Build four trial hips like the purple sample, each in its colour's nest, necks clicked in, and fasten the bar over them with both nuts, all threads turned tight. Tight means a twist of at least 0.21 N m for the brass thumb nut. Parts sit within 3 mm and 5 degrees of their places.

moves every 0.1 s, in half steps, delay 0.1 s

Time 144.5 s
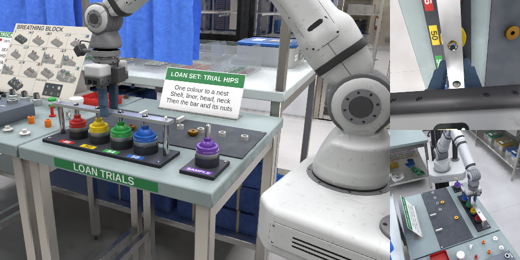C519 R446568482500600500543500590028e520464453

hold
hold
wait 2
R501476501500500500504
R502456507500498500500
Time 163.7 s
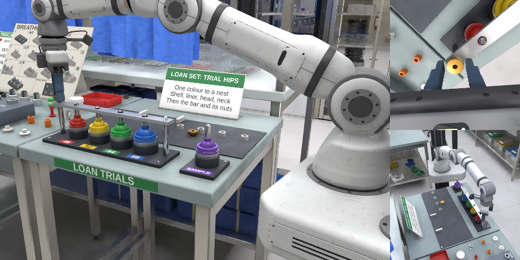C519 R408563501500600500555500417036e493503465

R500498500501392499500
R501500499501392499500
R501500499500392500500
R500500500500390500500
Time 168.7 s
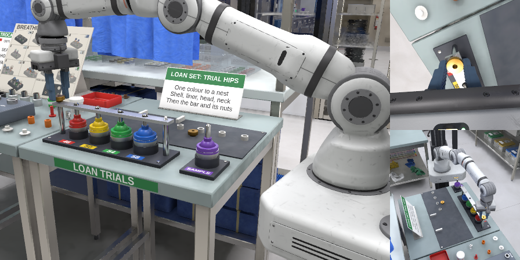C519 R408563501500600500576500566027e493503465

R500500500500608500500
R500500500501610501500
R500500500500610503500
R500500500500608503500
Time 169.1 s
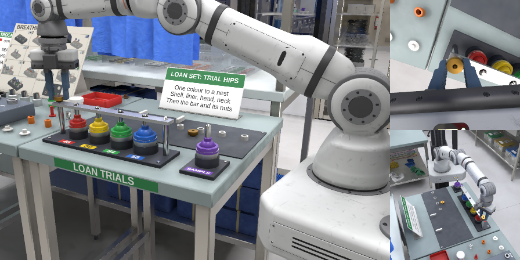C519 R408563501500600500600500493027e493503465

R500500500499608501500
R500500500500610500500
R500500500500610500500
R500500500500610500500
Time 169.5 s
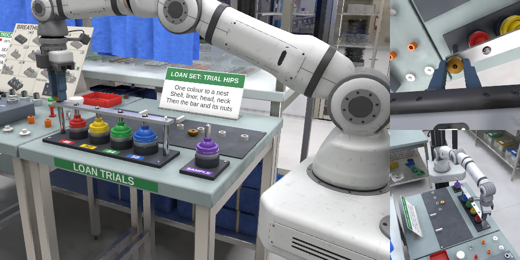C519 R408563501500600500566500424027e493503465

R500500500500608500500
R500500500501604501500
R500500500501570501500
hold
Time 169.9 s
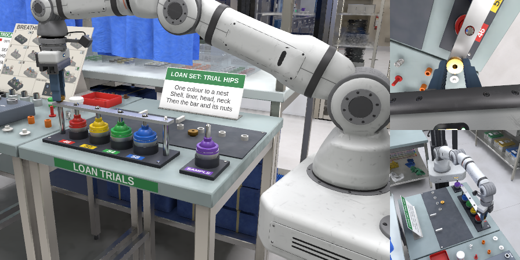C519 R408563501500600500494500400027e493504465

R500500500500506500500
hold
hold
R500500500500500500510
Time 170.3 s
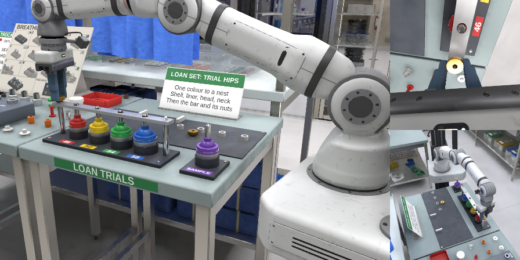C519 R408563501500600500481500402027e493504465

R500500500500500500509
hold
hold
R501500499500494500500
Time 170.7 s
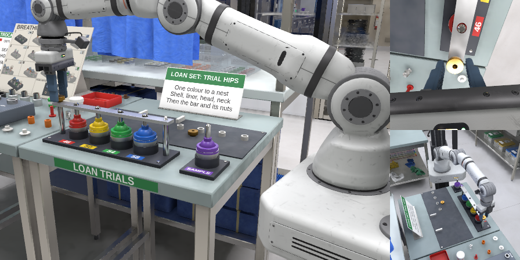C519 R407563501500600500481500402036e493504465

R501500499500460500500
R500500500500420500500
R500498500500396500500
R500498500500392500500
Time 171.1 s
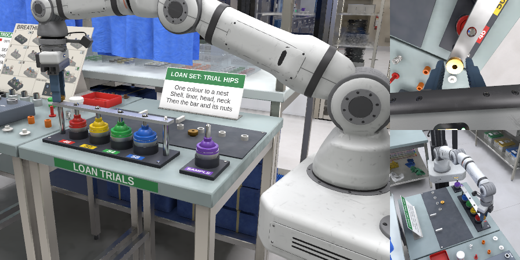C519 R408563501500600500519500402036e493503465

R500498500500392500500
R500500500500392500500
R501500501500390500500
R501498501500390500500
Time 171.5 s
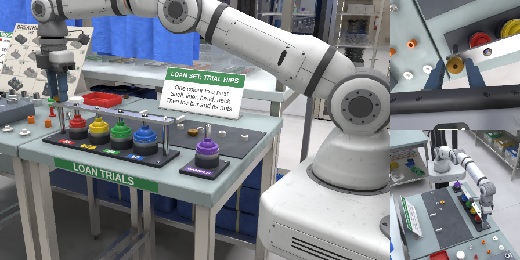C519 R407563501500600500583500444036e493503465

R500498500501392499500
R501500499501392499500
R501500499500390500500
R500498500500390500500
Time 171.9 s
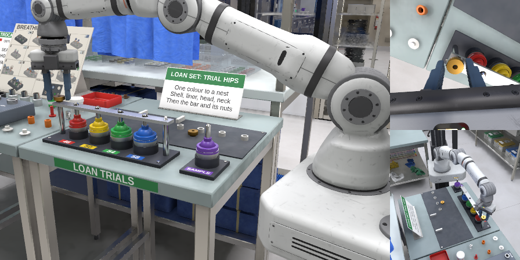C519 R408563501500600500598500519036e493503465

R500498500500392500500
R500500500501392499500
R501500499501392499500
R501500499501390499500
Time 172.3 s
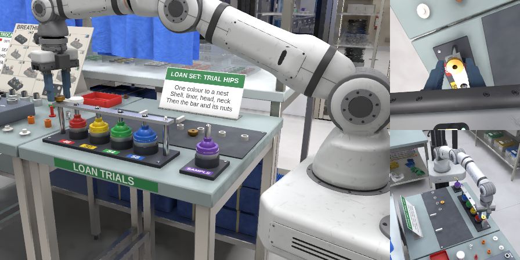C519 R408563501500600500556500583036e493503465

R500500500500390500500
R500498500500392500500
R500500500500392500500
R500500500501390499500
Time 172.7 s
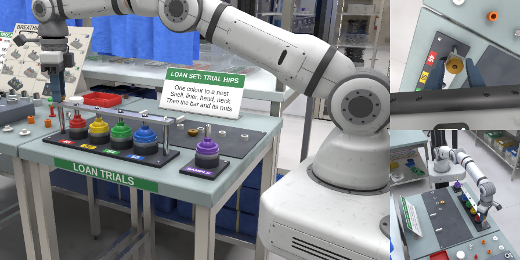C519 R408563501500600500482500598036e493503465

R501500501501390499500
R500498500501392499500
R501498499500392500500
R501500499500392500500
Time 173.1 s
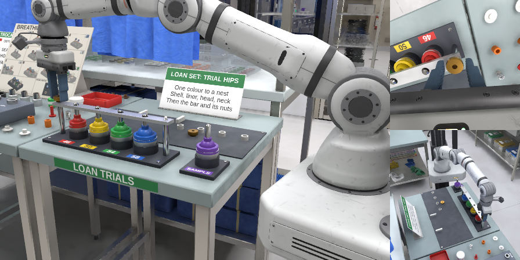C519 R408563501500600500417500556036e493503465

R500500500500392500500
R500500500501390499500
R500500500501390499500
R500498500500396500500
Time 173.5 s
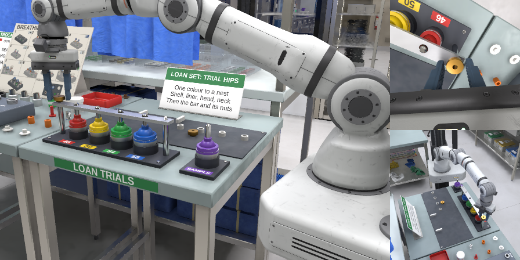C519 R408563501500600500402500481036e493503465

R500498500500432500500
R500500500500472500500
hold
R500498500500500500487
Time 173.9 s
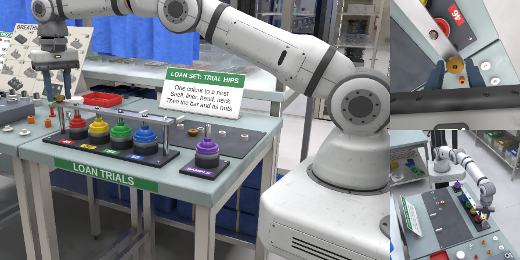C519 R408563501500600500417500444036e493503465

hold
hold
hold
R500500500500504500500
R500500500500540500494
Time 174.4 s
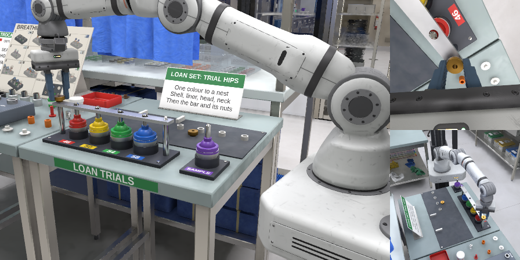C519 R408563501500600500417500444028e493503465

R500500500500580500500
R500500500499604501500
R500500500499608501500
R500500500499608501500
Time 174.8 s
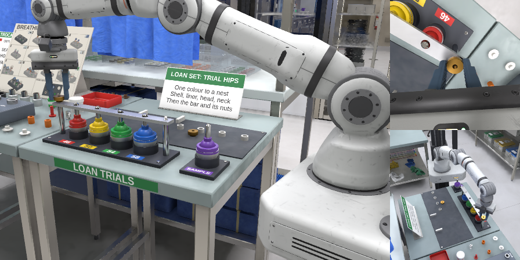C519 R408563501500600500401500488027e493503465

R500500500500608500500
R500500500500610500500
R500500500501610501500
R500500500501608501500
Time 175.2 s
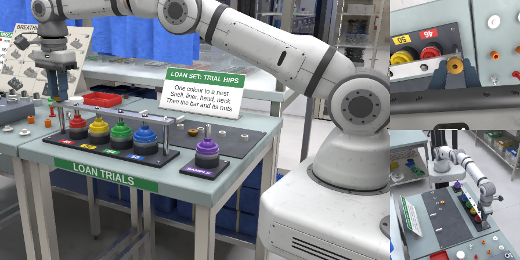C519 R408563501500600500421500561027e493504465

R500500500501608501500
R500500500500610503500
R500500500500610503500
R500500500500608500500
